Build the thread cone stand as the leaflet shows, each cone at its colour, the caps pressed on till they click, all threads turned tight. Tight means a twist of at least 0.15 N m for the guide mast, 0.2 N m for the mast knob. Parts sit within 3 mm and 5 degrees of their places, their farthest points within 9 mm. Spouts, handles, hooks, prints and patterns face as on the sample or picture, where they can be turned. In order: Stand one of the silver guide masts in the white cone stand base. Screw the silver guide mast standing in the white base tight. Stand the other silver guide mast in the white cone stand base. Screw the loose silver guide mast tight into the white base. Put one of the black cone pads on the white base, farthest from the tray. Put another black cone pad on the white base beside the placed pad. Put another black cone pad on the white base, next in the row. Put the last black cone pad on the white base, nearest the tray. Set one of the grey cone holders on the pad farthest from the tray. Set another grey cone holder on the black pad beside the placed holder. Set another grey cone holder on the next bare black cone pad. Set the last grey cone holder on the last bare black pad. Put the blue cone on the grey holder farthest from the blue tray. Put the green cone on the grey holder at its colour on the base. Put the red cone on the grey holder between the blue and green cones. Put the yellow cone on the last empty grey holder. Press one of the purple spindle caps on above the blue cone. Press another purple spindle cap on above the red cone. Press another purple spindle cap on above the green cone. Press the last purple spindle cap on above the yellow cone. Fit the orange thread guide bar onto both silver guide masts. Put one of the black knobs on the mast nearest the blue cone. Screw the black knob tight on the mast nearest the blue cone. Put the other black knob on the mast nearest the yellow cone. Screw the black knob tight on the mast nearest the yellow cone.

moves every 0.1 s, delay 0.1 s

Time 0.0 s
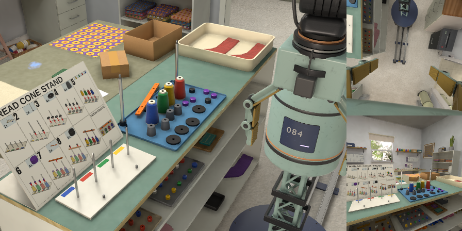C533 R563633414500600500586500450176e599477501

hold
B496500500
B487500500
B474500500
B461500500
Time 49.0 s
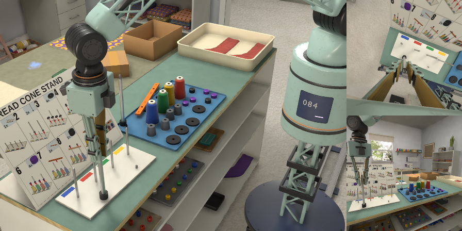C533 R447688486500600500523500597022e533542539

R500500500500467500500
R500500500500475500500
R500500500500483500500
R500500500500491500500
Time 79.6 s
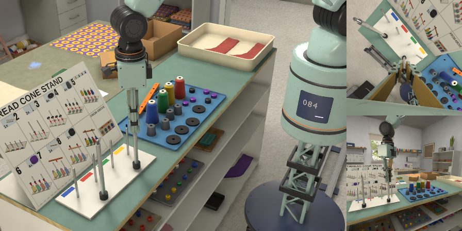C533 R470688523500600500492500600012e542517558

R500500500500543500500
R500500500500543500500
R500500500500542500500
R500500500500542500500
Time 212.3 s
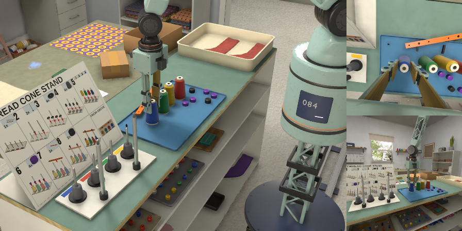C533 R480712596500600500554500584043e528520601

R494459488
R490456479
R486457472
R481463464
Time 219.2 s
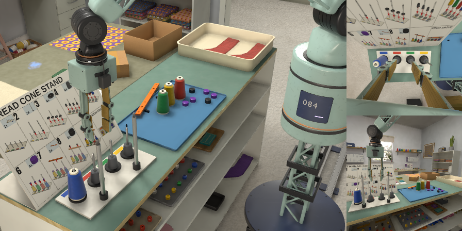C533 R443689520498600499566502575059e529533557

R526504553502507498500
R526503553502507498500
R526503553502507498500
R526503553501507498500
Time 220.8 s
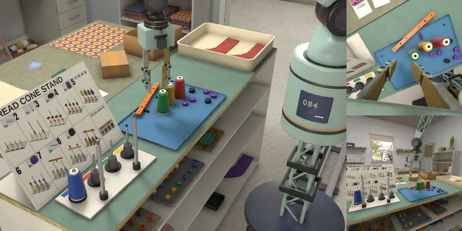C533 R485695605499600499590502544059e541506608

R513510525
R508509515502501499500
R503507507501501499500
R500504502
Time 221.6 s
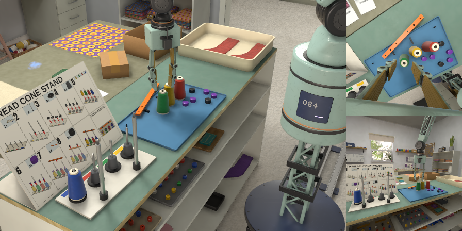C533 R491700617500600500593500538059e539508616

R500508500
R500516500
R500525500
R500527500
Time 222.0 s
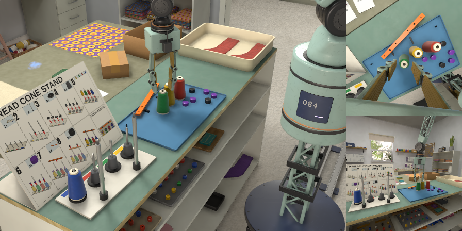C533 R491703617500600500592500538059e537510616

R500523500
R500517500
R501509500
R500506500
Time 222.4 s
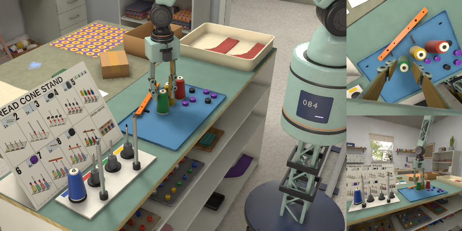C533 R491713617500600500592500538059e530517616

hold
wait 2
R500500500500500500483
hold
hold
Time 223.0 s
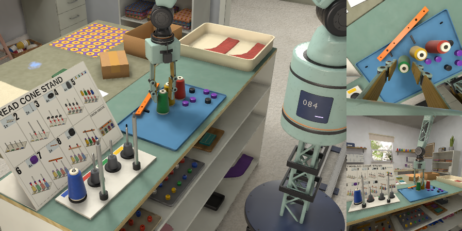C533 R491714617500600500592500538059e529518616

hold
hold
R500500500500500500495
hold
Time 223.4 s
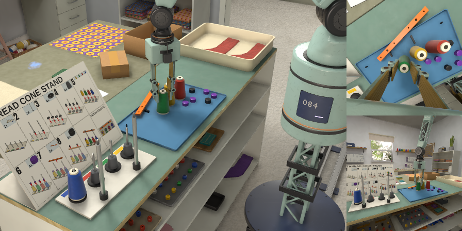C533 R491714617500600500592500538044e529518616

hold
R500490499
R498479496500499500500
R496466490500498500500
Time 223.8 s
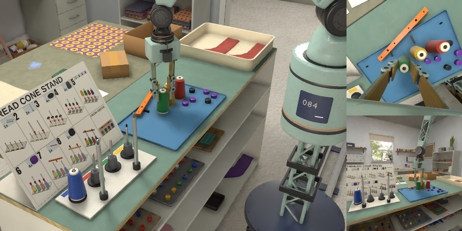C533 R491712617500600500592500538044e530517616

R492462482500497500500
R488461472500495499500
R484464464500493499500
R481470458500492499500
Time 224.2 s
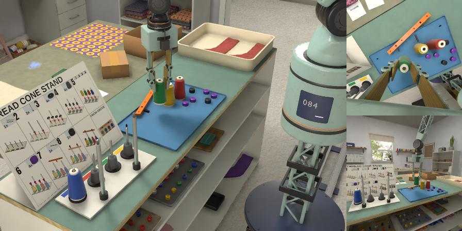C533 R487696608500600500590500544044e539507611

R480474455500492500500
R479478452499491501500
R479481451498491501500
R478484450498491500500
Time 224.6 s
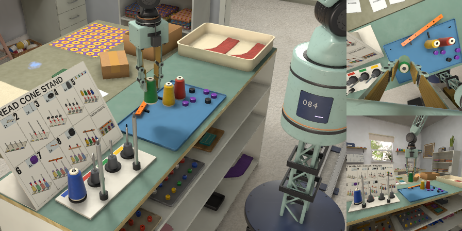C533 R479685589500600502584499554044e544504599

R477487450498491500500
R477489450499491501500
R478490450499490501500
R478491449498490501500
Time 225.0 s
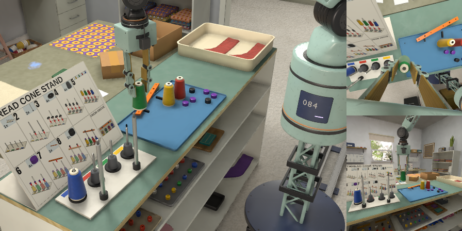C533 R469680568501600502576498565044e544506587

R477492449498491501500
R477492449498491501500
R477493449498491501500
R477496449498490501500
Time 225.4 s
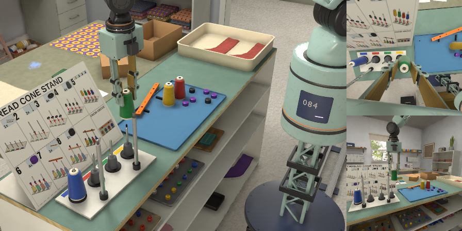C533 R460676547501600501566498575044e542511576

R478500450498491501500
R481503457499492502500
R485506467499494502500
R490509479498496502500
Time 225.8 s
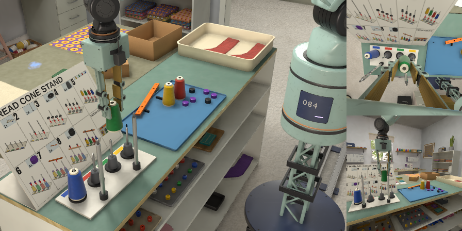C533 R452676527501600502556498583044e538519564

R495510489498498501500
R498507497
R500504500
hold
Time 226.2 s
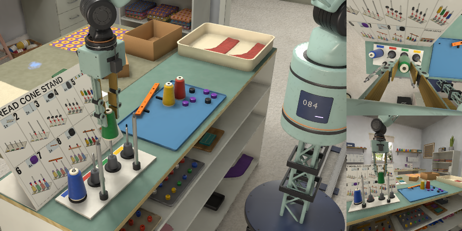C533 R449679523500600500554500584044e536523561

hold
hold
R500506500
R500513500
R499523500
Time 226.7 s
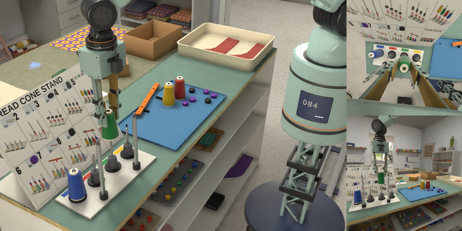C533 R450680523500600500554500584044e535524561

R500530501
R500538500
R500542500
R499537500
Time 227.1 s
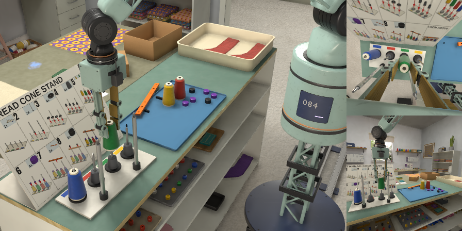C533 R450693523501600500554499584044e531531559

R500528500
R500518500
R501513500
R500510500
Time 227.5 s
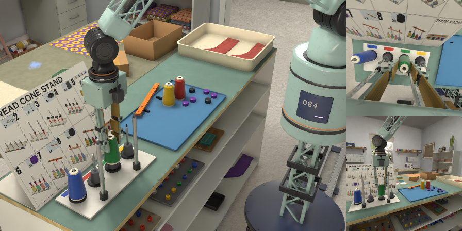C533 R449705523500600500554500584044e526538557

R500508500
R500507500
R501506500
R500505500
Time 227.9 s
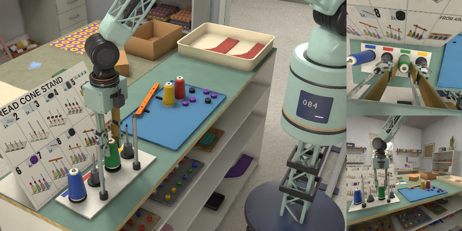C533 R449709523500600500554500584044e525540556

R500504500
hold
hold
R500500500500500500514
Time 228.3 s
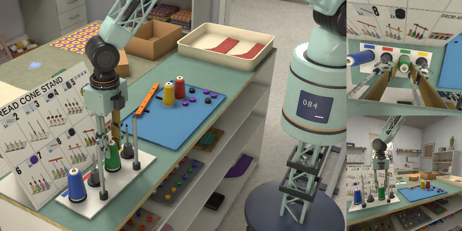C533 R450711523500600500554500584044e524541556

hold
hold
hold
hold
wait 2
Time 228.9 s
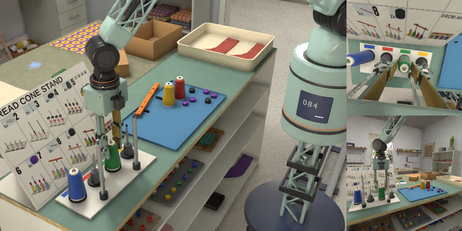C533 R450711523500600500554500584058e524541556

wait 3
R500490500
R501479502
R503465506
R505460511500502500500
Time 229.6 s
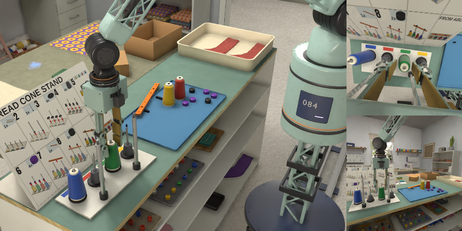C533 R450707523500600500554500584058e526538557

R510460522500505500500
R516465532500507499500
R520477542500508499500
R522489548500509499500
